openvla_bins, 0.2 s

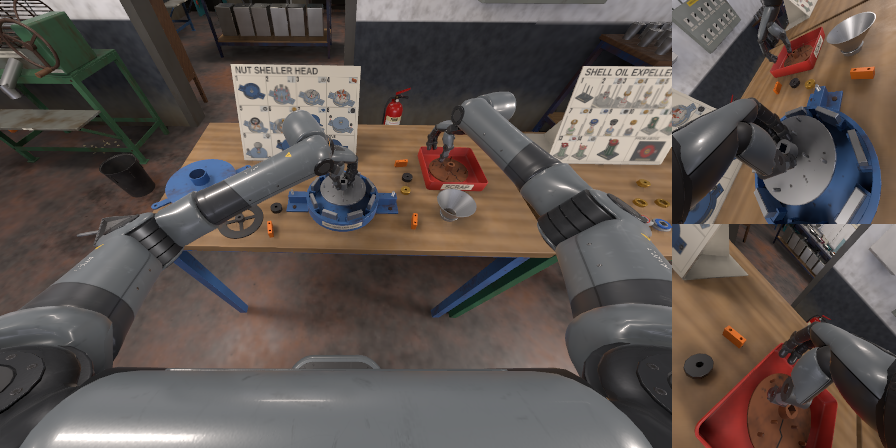R 343 -245 761, 0 59 81, -22 -79 57, 49, tips 17 14 124, 27 80 124, 6 79 125, -13 41 64. L 22 -122 654, 1 58 81, -73 56 -40, 17, tips 17 -27 123, 25 -61 125, 6 -60 125, -14 -43 56. Base. Head 0 54. Camera 552, 0 -58 -81

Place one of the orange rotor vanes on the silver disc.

93 126 138 129 141 146 130 128 128 128 128 128 128 128 128 128 128 128 128 128 128 128 128 128 128 6 128 128 128 128 128 128 128 128 128 128 128 128 128 128 128 128 128
